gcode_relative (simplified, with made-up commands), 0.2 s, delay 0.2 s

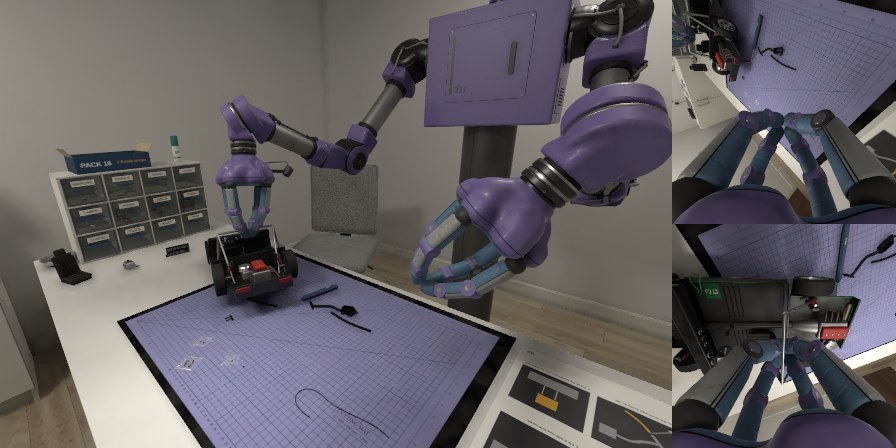R 673 -348 148, 16 14 -98, 91 37 20, 0, tips 0 -9 180, 7 -1 179, -3 8 179, -10 1 180. L 681 119 171, 21 -64 -74, -83 28 -47, 8, tips 0 14 179, 13 0 179, 0 -14 178, -13 0 179. Camera 1080 288 390, -72 -62 -31, -65 76 -3

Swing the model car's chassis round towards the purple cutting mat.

T1 G91 G1 X-2.5 Y5.9 Z0.9 A-0.5 B0.0 C1.3 S0.0
T2 G91 G1 X0.0 Y0.0 Z0.0 A0.0 B0.0 C0.0 S8.1
